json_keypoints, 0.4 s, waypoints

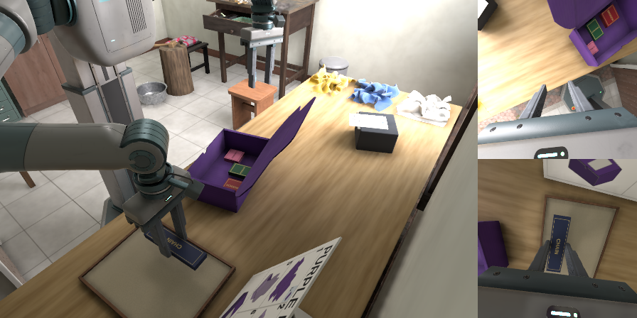R 606 -401 68, 0 0 -100, -4 -100 0, 38. L 504 164 178, 1 -11 -99, -38 -92 9, 56. Base. Camera 950 -649 617, -43 64 -63, 85 53 -4
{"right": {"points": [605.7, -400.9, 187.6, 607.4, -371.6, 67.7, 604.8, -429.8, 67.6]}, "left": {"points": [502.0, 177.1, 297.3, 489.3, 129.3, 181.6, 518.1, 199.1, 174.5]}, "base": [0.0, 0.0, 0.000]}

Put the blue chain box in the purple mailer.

{"right": {"points": [594.3, -391.9, 210.7, 596.6, -368.8, 90.8, 592.2, -414.4, 90.7]}, "left": {"points": [502.3, 177.1, 297.2, 489.6, 129.3, 181.5, 518.3, 199.1, 174.3]}, "base": [0.0, -0.1, 0.000]}
